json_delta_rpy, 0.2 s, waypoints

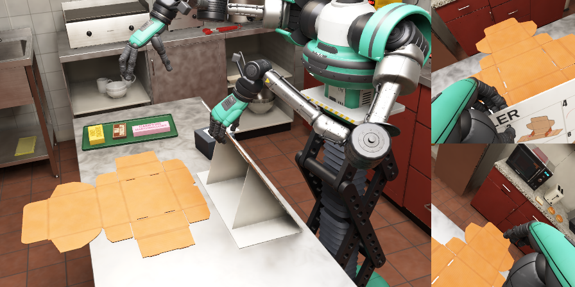R 585 -105 438, 0 0 -100, 100 0 0, 96, tips 15 -12 123, 21 106 124, 4 106 125, -13 107 122, -28 104 102. L 405 -14 249, -23 -31 -92, -97 13 20, 23, tips 16 -29 123, 21 -65 124, 4 -69 125, -12 -70 122, -28 -73 109. Base. Camera 933 1059 842, -37 -80 -47, -89 44 -6

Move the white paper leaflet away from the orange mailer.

{"right": {"position": {"x": 0.0, "y": 0.2, "z": 0.7}, "rotation": {"roll": 0.1, "pitch": 0.0, "yaw": -0.1}}, "left": {"position": {"x": 1.0, "y": -0.2, "z": 1.1}, "rotation": {"roll": 0.4, "pitch": -0.4, "yaw": 0.1}, "grip": 0.23, "thumb": {"thumb_x": -0.6, "thumb_y": 0.7, "thumb_z": 1.2}, "index": {"index_x": 0.0, "index_y": 0.6, "index_z": -0.2}, "middle": {"middle_x": 0.0, "middle_y": 1.3, "middle_z": 0.6}, "ring": {"ring_x": 0.0, "ring_y": 1.5, "ring_z": 0.0}, "little": {"little_x": 0.0, "little_y": 1.6, "little_z": 0.0}}, "base": {"forward": 0.3, "left": 0.4, "turn_left": 0.0}}
